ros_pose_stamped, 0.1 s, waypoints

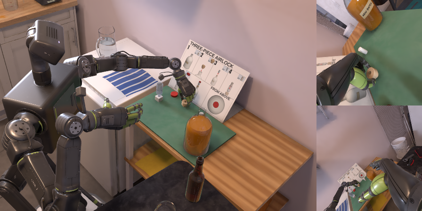R 366 -58 496, -7 95 -32, 100 7 -1, 96, tips 15 -12 123, 21 106 124, 4 106 125, -13 107 122, -28 104 102. L 487 563 43, 12 12 -99, -76 65 -1, 22, tips 15 -21 124, 15 -71 125, 6 -44 74, -10 -40 66, -22 -39 60. Base. Camera 695 -887 1266, -18 73 -66, 96 29 5
right_pose: {position: {x: 0.3660, y: -0.0577, z: 0.4955}, orientation: {x: -0.556, y: -0.591, z: -0.396, w: 0.430}}
right_gripper: {position: 0.0960}
right_thumb: {thumb_x: 0.0150, thumb_y: -0.0120, thumb_z: 0.1231}
right_index: {index_x: 0.0211, index_y: 0.1056, index_z: 0.1242}
right_middle: {middle_x: 0.0039, middle_y: 0.1062, middle_z: 0.1253}
right_ring: {ring_x: -0.0125, ring_y: 0.1067, ring_z: 0.1216}
right_little: {little_x: -0.0281, little_y: 0.1044, little_z: 0.1022}
left_pose: {position: {x: 0.4874, y: 0.5627, z: 0.0435}, orientation: {x: -0.419, y: 0.904, z: 0.031, w: 0.081}}
left_gripper: {position: 0.0215}
left_thumb: {thumb_x: 0.0151, thumb_y: -0.0211, thumb_z: 0.1241}
left_index: {index_x: 0.0153, index_y: -0.0714, index_z: 0.1252}
left_middle: {middle_x: 0.0061, middle_y: -0.0438, middle_z: 0.0745}
left_ring: {ring_x: -0.0097, ring_y: -0.0398, ring_z: 0.0660}
left_little: {little_x: -0.0216, little_y: -0.0391, little_z: 0.0596}
base: {forward: 0.0000, left: 0.0000, turn_left: 0.000}

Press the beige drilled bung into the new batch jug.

right_pose: {position: {x: 0.3656, y: -0.0574, z: 0.4956}, orientation: {x: -0.555, y: -0.591, z: -0.396, w: 0.430}}
left_pose: {position: {x: 0.4877, y: 0.5627, z: 0.0467}, orientation: {x: -0.421, y: 0.903, z: 0.029, w: 0.080}}
left_gripper: {position: 0.0190}
left_thumb: {thumb_x: 0.0156, thumb_y: -0.0246, thumb_z: 0.1236}
left_index: {index_x: 0.0158, index_y: -0.0654, index_z: 0.1247}
left_middle: {middle_x: 0.0061, middle_y: -0.0439, middle_z: 0.0746}
left_ring: {ring_x: -0.0097, ring_y: -0.0398, ring_z: 0.0655}
left_little: {little_x: -0.0205, little_y: -0.0391, little_z: 0.0597}
base: {forward: 0.0000, left: -0.0001, turn_left: 0.000}
